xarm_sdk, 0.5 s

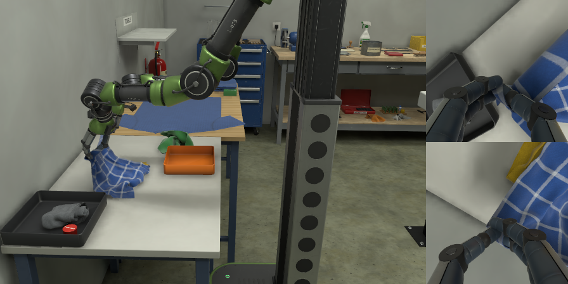R 641 -146 156, 37 -1 -93, -57 79 -23, 0, tips 0 -3 143, 12 -1 146, -12 6 148. L 644 64 148, 43 0 -90, -63 -71 -31, 0, tips 0 6 145, 12 -1 146, -12 -7 147. Base. Camera 221 1305 686, 0 -93 -37, -100 -1 1
right.set_servo_cartesian([641.3, -145.5, 156.4, -165.8, 17.0, -140.2])
right.set_gripper_position(0)
right.move_thumb(0.0, -2.6, 143.5)
right.move_index(11.5, -1.0, 146.3)
right.move_middle(-11.5, 6.1, 147.9)
left.set_servo_cartesian([644.3, 64.0, 147.7, -161.2, -17.9, -47.6])
left.set_gripper_position(0)
left.move_thumb(0.0, 5.8, 145.2)
left.move_index(11.5, -1.5, 145.5)
left.move_middle(-11.5, -6.5, 146.7)
base.move(0.0, 0.0, 0.0)

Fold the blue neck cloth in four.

right.set_servo_cartesian([647.8, -149.2, 149.7, -165.7, 17.1, -140.5])
right.move_thumb(0.0, 14.9, 133.0)
right.move_index(11.5, -16.4, 137.5)
right.move_middle(-11.5, -15.8, 137.4)
left.set_servo_cartesian([649.3, 67.3, 139.3, -161.2, -17.8, -47.9])
left.move_thumb(0.0, -15.9, 132.6)
left.move_index(11.5, 12.6, 138.2)
left.move_middle(-11.5, 10.6, 138.4)
base.move(-0.1, 0.0, 0.0)
